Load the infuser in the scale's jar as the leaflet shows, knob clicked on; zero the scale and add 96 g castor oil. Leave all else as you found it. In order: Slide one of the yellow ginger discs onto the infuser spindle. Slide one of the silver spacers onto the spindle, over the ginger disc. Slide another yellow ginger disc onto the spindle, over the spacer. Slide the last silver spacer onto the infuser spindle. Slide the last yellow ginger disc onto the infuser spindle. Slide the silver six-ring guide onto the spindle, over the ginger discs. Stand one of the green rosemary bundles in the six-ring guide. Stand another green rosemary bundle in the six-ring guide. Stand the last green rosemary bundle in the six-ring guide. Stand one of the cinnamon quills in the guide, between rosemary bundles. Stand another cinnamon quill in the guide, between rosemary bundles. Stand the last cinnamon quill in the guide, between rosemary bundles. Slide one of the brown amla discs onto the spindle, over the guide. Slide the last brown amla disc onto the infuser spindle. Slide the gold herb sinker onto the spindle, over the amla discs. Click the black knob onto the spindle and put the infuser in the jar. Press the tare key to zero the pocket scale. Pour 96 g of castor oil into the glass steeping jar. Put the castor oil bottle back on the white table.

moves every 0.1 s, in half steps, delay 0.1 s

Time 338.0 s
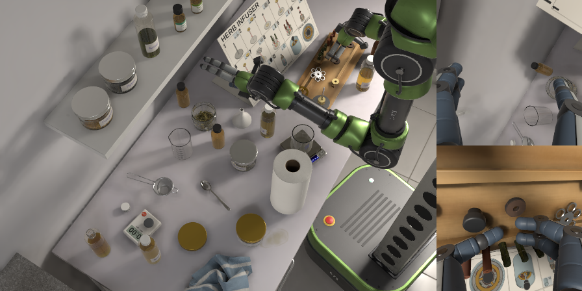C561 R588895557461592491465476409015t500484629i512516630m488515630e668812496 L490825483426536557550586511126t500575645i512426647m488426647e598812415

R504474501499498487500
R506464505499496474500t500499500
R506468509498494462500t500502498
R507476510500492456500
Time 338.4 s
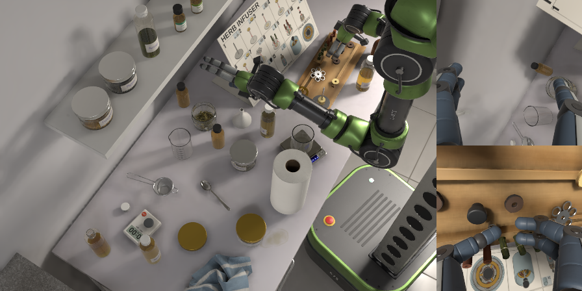C561 R589891557469595490464479409018t500481631i512516630m488515630e668812497 L490825483426536557550586511126t500575645i512426647m488426647e598812415

R506486512499492453500
R509492511499492453500
R507500510499494457500
R509508509498494462500
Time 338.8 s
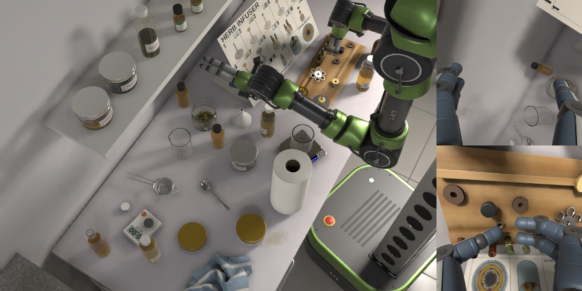C561 R590889559495599489464488407016t500483630i512516630m488515630e658811502 L490825483426536557550586511126t500575645i512426647m488426647e598812415

R505510506500496473500
hold
hold
hold
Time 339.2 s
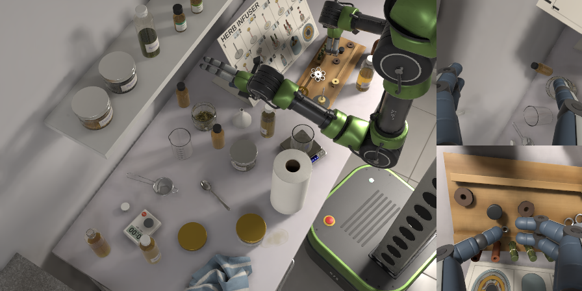C561 R591891560510599489465493407016t500483629i512516630m488515630e650809507 L489825483426536557550586511126t500575645i512426647m488426647e598812415

hold
R501484498499502512500
R497472498499504522500
R495472496498506533500
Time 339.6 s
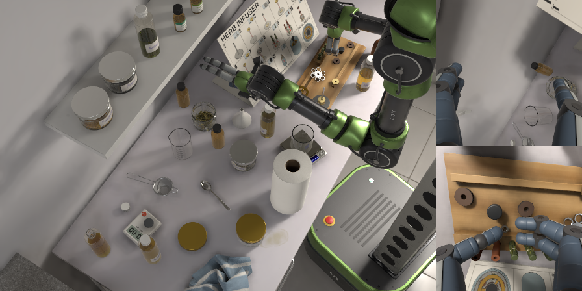C561 R591890560507599489464492407016t500483629i512516630m488515630e651809507 L490825483426536557550586511126t500575645i512426647m488426647e598812415

R494482495498506538500
R495494494498506540500
R494500495498506540500
R492504494500506542500
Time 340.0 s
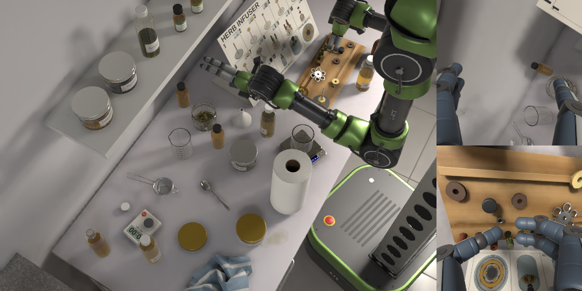C561 R589887559486598488464483408016t500483629i512516630m488515630e659811502 L490825483426536557550586511126t500575645i512426647m488426647e598812415

R494508495498506540500
R494520495499506536500
R498532496499504529500
R498536496
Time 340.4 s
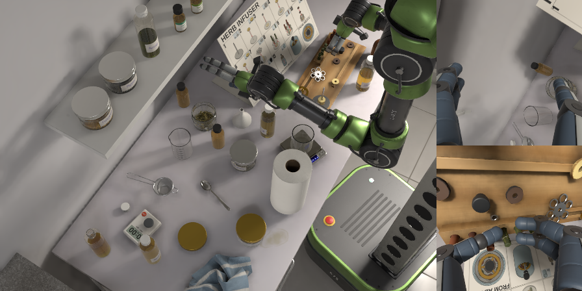C561 R587889559465593487465475410016t500483629i512516630m488515630e666812498 L490825483426536557550586511126t500575645i512426647m488426647e598812415

R500532497
R500526500
R500522500
R501516498
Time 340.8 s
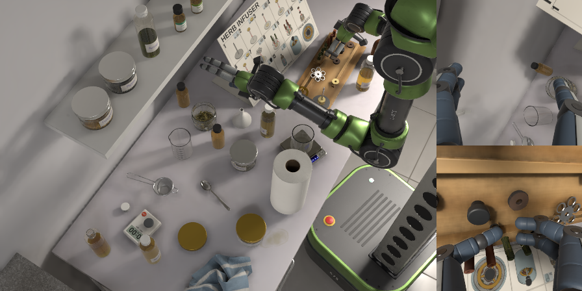C561 R587894559460591488466473410015t500483629i512516630m488515630e667812498 L490825483426536557550586511126t500575645i512426647m488426647e598812415

R502510497
hold
Rt500497503
Rt500496503
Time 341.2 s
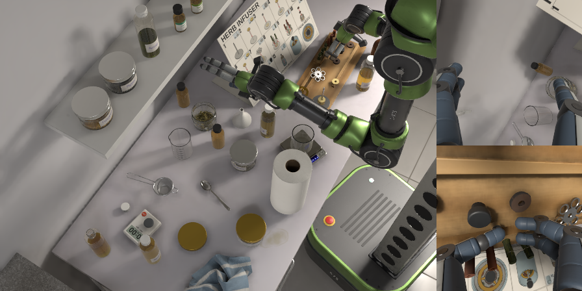C561 R587895559460591488466473410013t500486627i512516630m488515630e666812498 L490825483426536557550586511126t500575645i512426647m488426647e598812415

Rt500495504
hold
Rt500494505
R502498497t500493505
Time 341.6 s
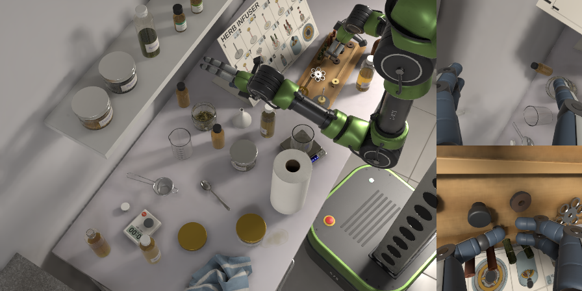C561 R587895559460591488466474410012t500486627i512516630m488515630e666812498 L490825483426536557550586511126t500575645i512426647m488426647e598812415

R502492497t500493505
R503488500t500492505
R506488502
R505490504
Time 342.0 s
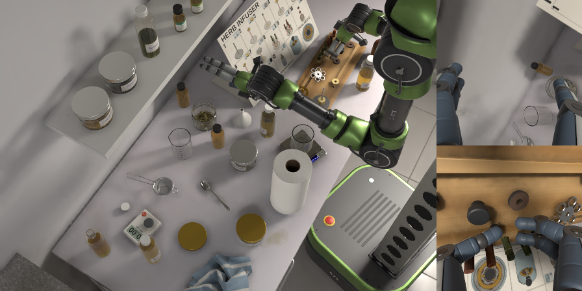C561 R587894559460591488466473410017t500482631i512516630m488515630e667812498 L490825483426536557550586511126t500575645i512426647m488426647e598812415

hold
R502496501t500499500
Rt500501499
Rt500502498
Rt500503498
Rt500503498
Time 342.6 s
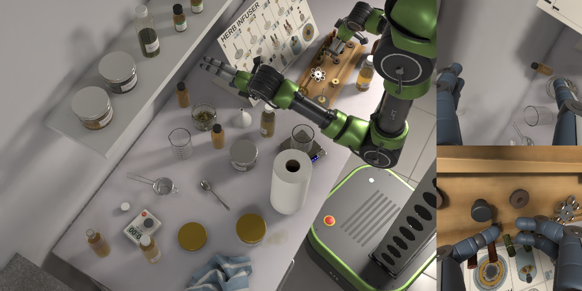C561 R587893559460591488466473410019t500480631i512516630m488515630e667812497 L490825483426536557550586511126t500575645i512426647m488426647e598812415

R502502497499502502500
R502504497t500502499
R502508497
R501506498500500500500
R501504498
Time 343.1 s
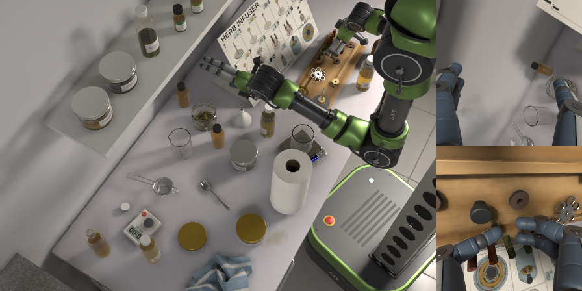C561 R587894559460591488466472410016t500483630i512516630m488515630e667812497 L490825483426536557550586511126t500575645i512426647m488426647e598812415

hold
hold
hold
R501492498
R501486498500500503500
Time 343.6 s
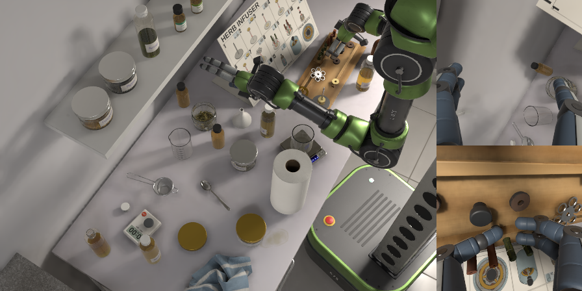C561 R587894559460591488466473410015t500483630i512516630m488515630e667812497 L490825483426536557550586511126t500575645i512426647m488426647e598812415

R500488500508502513500
R500494500514504525500
R501502498515504523500
R501508498
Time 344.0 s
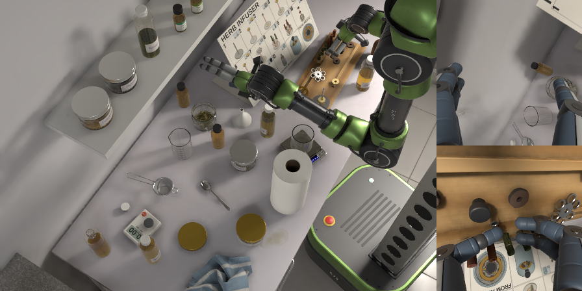C561 R587893559453588492467474409015t500483630i512516630m488515630e669812495 L490825483426536557550586511126t500575645i512426647m488426647e598812415

R501510498
R500512500
R500508500
hold
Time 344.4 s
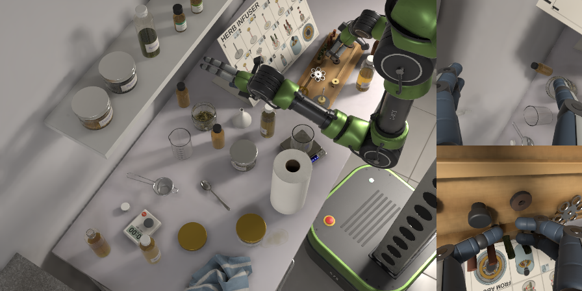C561 R587894559449586495467475409015t500484629i512516630m488515630e672812494 L490825483426536557550586511126t500575645i512426647m488426647e598812415

hold
R504502495t500499501
R506502495
R507502493
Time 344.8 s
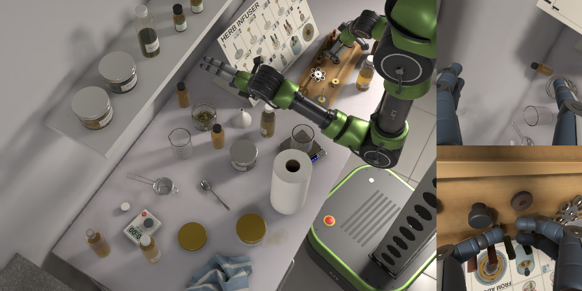C561 R587895559449586495467476409014t500484629i512516630m488515630e671812494 L490825483426536557550586511126t500575645i512426647m488426647e598812415

R509502491t500498501
R507502490t500498502
R505500489t500497502
R504500491
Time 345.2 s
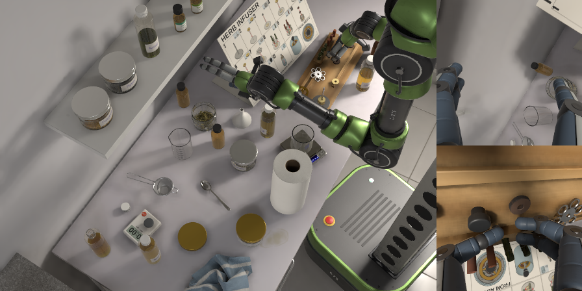C561 R588895558449586495467476409014t500484629i512516630m488515630e672812493 L490825483426536557550586511126t500575645i512426647m488426647e598812415

hold
hold
hold
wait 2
R501488498
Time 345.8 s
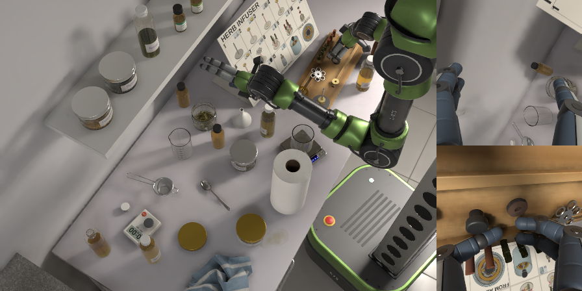C561 R588895557449586495467476409016t500483630i512516630m488515630e673812492 L490825483426536557550586511126t500575645i512426647m488426647e598812415

R501476498498500499500
R498466489498494489500t500501500
R495464477499490477500t500501499
R492464467501484468500
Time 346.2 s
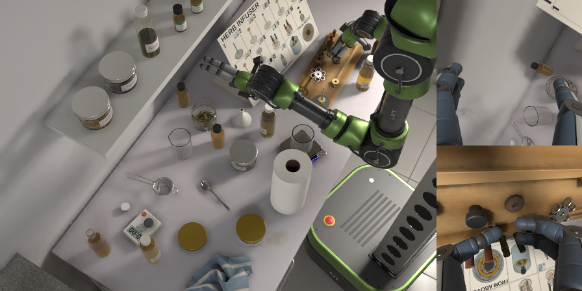C561 R588892557450587494467475409017t500482630i512516630m488515630e674812492 L490825483426536557550586511126t500575645i512426647m488426647e598812415

R490468463501482464500
R491470461501480461500
R488472462499480460500
R490474463498482462500
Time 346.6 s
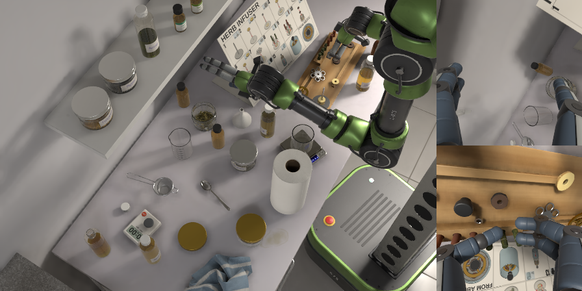C561 R587887551468594491472482406016t500483629i512516630m488515630e671812494 L490825483426536557550586511126t500575645i512426647m488426647e598812415

R490478463498482464500
R494486474499488474500
hold
hold
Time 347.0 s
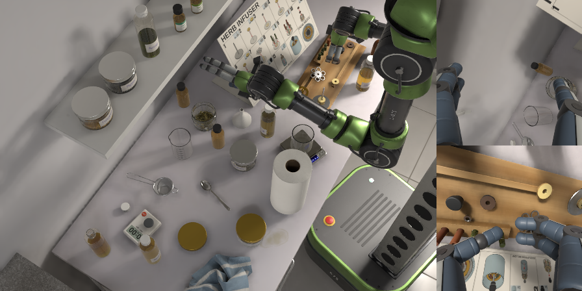C561 R586883545489599489478487403016t500483629i512516630m488515630e665812497 L490825483426536557550586511126t500575645i512426647m488426647e598812415

hold
hold
Rt500492500i500508500m500509500
Rt500486500i500514500m500514500
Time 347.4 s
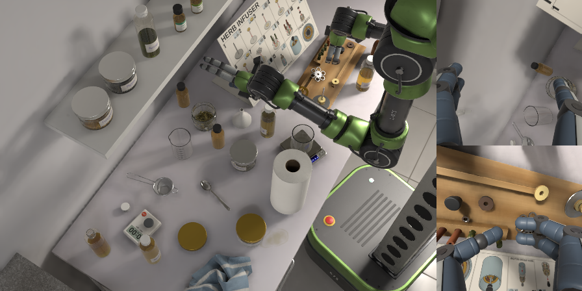C561 R586883545491599488479487403016t500483629i512516630m488516630e664812498 L490825483426536557550586511126t500575645i512426647m488426647e598812415

Rt500477512i500523512m500524512
Rt500474516i500523515m500523515
Rt500474512i500524512m500524512
Rt500474505i500526505m500526505
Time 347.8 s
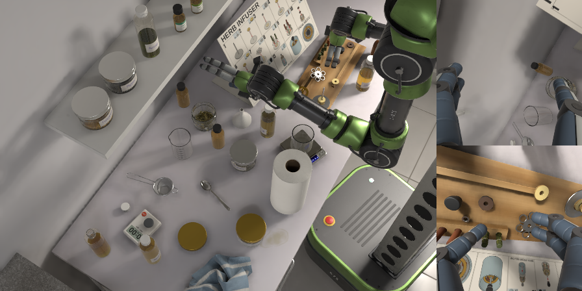C561 R586883545491599488479487403070t500455643i512542643m488542643e664812498 L490825483426536557550586511126t500575645i512426647m488426647e598812415

Rt500476502i500524503m500524503
Rt500485501
hold
Rt500495499i500506499m500506499
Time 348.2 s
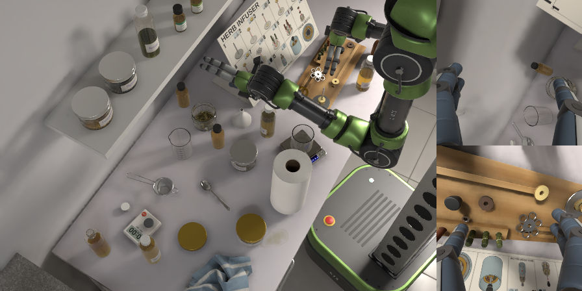C561 R586883545491599488479487403124t500429646i512570647m488570647e664812498 L490825483426536557550586511126t500575645i512426647m488426647e598812415

hold
R502508501
R503518502m500501500
R504526505
R504528505
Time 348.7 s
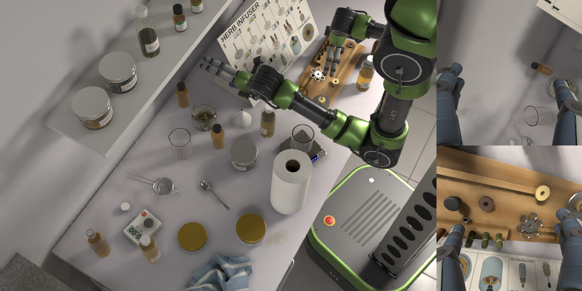C561 R586885545491599488479487403126t500425645i512574647m488574646e663811498 L490825483426536557550586511126t500575645i512426647m488426647e598812415

R502524504
R503520502
R503516500
R503516500
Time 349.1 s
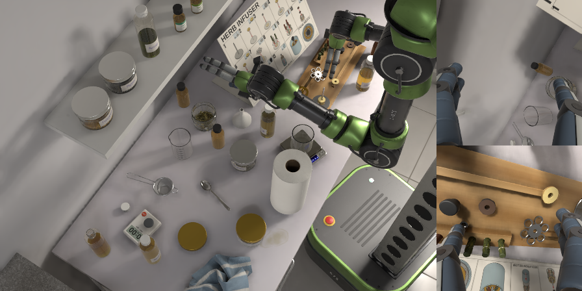C561 R586888546491599488479487403126t500424645i512574647m488574647e662811498 L490825483426536557550586511126t500575645i512426647m488426647e598812415

R503516500
Rt500501501
hold
hold
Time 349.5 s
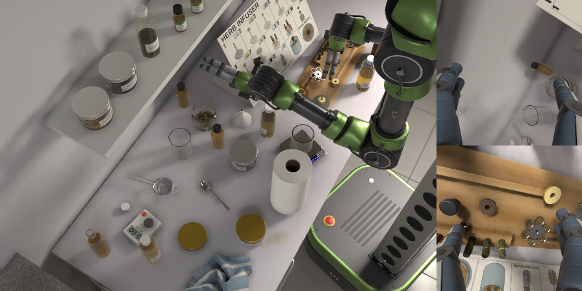C561 R586889546491599491478490403126t500424645i512574647m488574647e662811498 L490825483426536557550586511126t500575645i512426647m488426647e598812415

hold
R504490498
R506466499t500501500
R505428504493500500500t500502501
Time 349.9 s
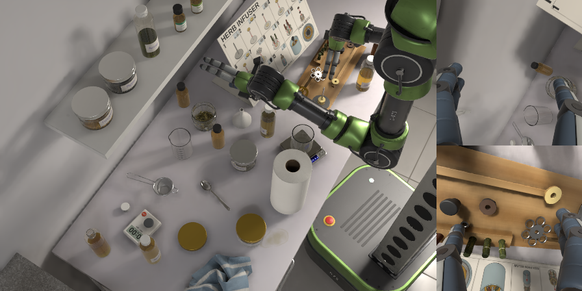C561 R586889546492599491478489403126t500424646i512574647m488574647e662811498 L490825483426536557550586511126t500575645i512426647m488426647e598812415

R510402510498506499500t500501500
R520420524502516494500t500499500
R534460542505530489500
R541498556506538485500
